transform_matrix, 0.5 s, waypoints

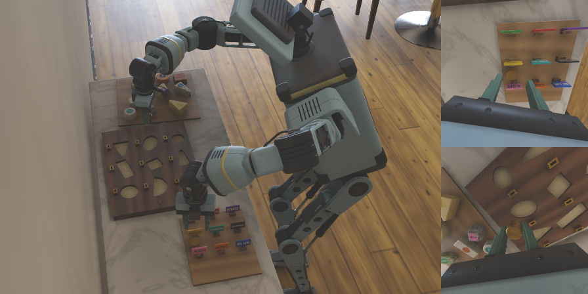R 609 -71 118, 0 -1 -100, 21 98 -1, 31. L 454 427 105, -1 -1 -100, -99 13 1, 50. Base. Camera 478 1524 1441, -6 -73 -68, -100 7 1
right matrix: -0.977 0.211 0.001 0.609 0.211 0.977 -0.008 -0.071 -0.003 -0.007 -1.000 0.118; gripper: 0.031
left matrix: -0.130 -0.992 -0.010 0.454 -0.992 0.130 -0.008 0.427 0.009 0.009 -1.000 0.105; gripper: 0.050
base: 0.000 0.000 0.000

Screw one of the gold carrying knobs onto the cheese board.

right matrix: -0.975 -0.222 0.003 0.629 -0.222 0.975 -0.012 -0.114 0.000 -0.013 -1.000 0.093; gripper: 0.021
left matrix: 0.012 -1.000 -0.009 0.452 -1.000 -0.012 -0.009 0.437 0.009 0.009 -1.000 0.079
